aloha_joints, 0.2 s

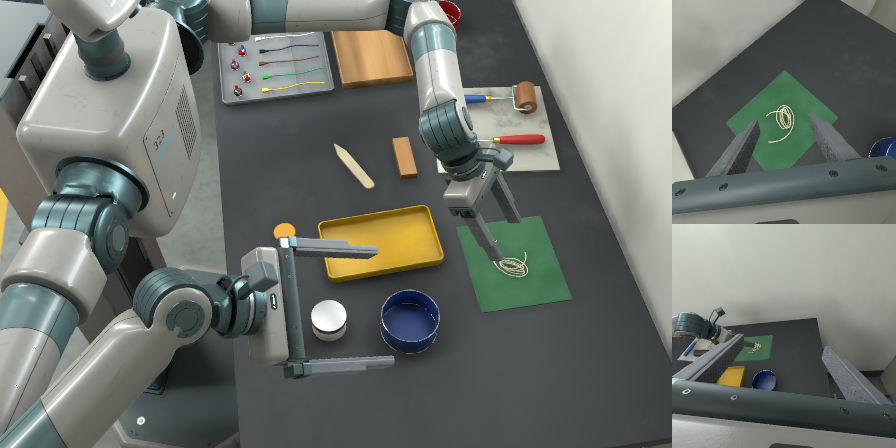R joints 6 97 27 142 -93 52 57, 498 -309 379, 78 39 -49, 28 -91 -29, 128. L joints 81 25 -83 106 -125 80 63, 693 25 89, 51 -16 -85, -31 -95 0, 80. Torso joints 684. Camera 541 -743 1191, -11 56 -82, 99 17 -2
[1.416, 0.440, -1.442, 1.847, -2.187, 1.401, 1.096, 0.62, 0.099, 1.689, 0.479, 2.470, -1.620, 0.909, 1.000, 1.00, 0.684]

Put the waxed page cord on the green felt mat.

[1.479, 0.452, -1.415, 1.894, -2.113, 1.457, 1.112, 0.62, 0.099, 1.691, 0.479, 2.469, -1.619, 0.908, 1.000, 1.00, 0.683]
